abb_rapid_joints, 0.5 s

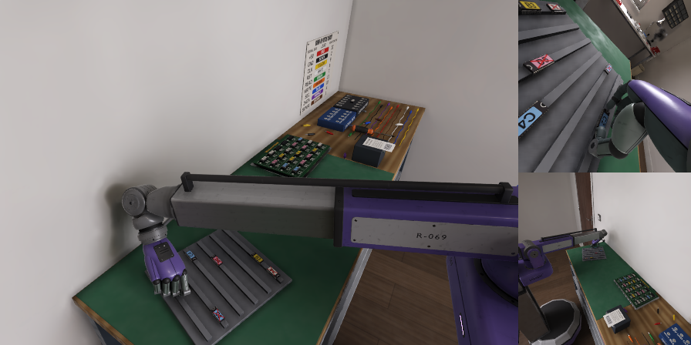R joints -8 82 308 27 -109 -146, 731 173 16, 6 13 -99, -90 44 0, 18, tips 17 22 104, 17 74 105, 7 36 87, -9 31 78, -18 32 70. Torso joints 674. Base. Camera 382 514 654, 30 -78 -55, -93 -37 2
MoveAbsJ [-8.1,82.4,307.7,27.4,-108.9,-146.1], vmax, fine, tool0;
g_MoveTo 18.0;
Set_thumb [17.2,22.0,104.4];
Set_index [17.3,73.7,104.7];
Set_middle [6.5,36.2,86.8];
Set_ring [-8.6,31.4,78.4];
Set_little [-18.0,32.1,70.0];
Set_torso [673.6];
Set_base [0.0,0.0,0.0];

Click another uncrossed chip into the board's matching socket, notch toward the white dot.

MoveAbsJ [-8.1,82.2,307.9,27.4,-108.7,-146.2], vmax, fine, tool0;
g_MoveTo 0.0;
Set_thumb [17.1,30.2,102.8];
Set_index [18.1,64.1,102.6];
Set_middle [6.5,35.2,83.8];
Set_ring [-8.6,30.4,74.4];
Set_little [-17.0,32.1,68.0];
Set_base [0.0,-0.1,0.0];
